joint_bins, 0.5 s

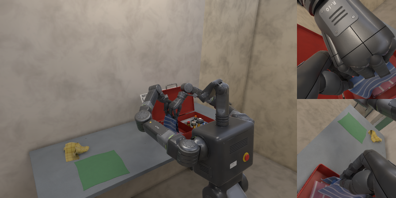R joints 95 36 -62 97 108 -84 -25, 461 -71 181, 0 0 -100, 1 100 0, 0, tips 15 39 125, 21 51 126, 4 50 126, -13 47 122, -28 49 109. L joints 103 8 -72 60 107 -80 -36, 550 -72 179, 0 1 -100, 1 100 1, 0, tips 14 -38 126, 19 -53 126, 4 -52 127, -13 -47 122, -28 -49 109. Torso joints 205. Base. Camera -499 801 782, 78 -52 -34, -56 -83 -1

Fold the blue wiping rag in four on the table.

136 118 130 119 130 123 133 0 128 128 128 128 128 128 128 128 128 128 128 128 128 128 128 134 131 133 125 131 120 127 0 128 128 128 128 128 128 128 128 128 128 128 128 128 128 128 128 128 128 128
